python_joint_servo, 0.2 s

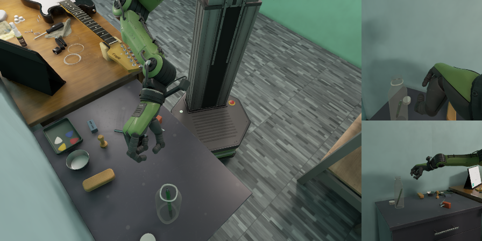R joints -8 52 105 -49 99, 534 -464 198, 62 8 -78, 47 -83 29, 11, tips 17 28 106, 17 66 108, 6 43 74, -10 40 66. Torso joints 708. Camera 782 -480 710, -55 19 -82, 25 97 6
arm.servo_j([-0.133, 0.909, 1.840, -0.857, 1.735])
arm.gripper.move(0.011)
arm.move_thumb(0.017, 0.028, 0.106)
arm.move_index(0.017, 0.066, 0.108)
arm.move_middle(0.006, 0.043, 0.074)
arm.move_ring(-0.010, 0.040, 0.066)
torso.move(0.708)

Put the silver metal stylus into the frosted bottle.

arm.servo_j([-0.287, 1.023, 1.875, -0.850, 1.714])
arm.gripper.move(0.012)
arm.move_thumb(0.017, 0.028, 0.107)
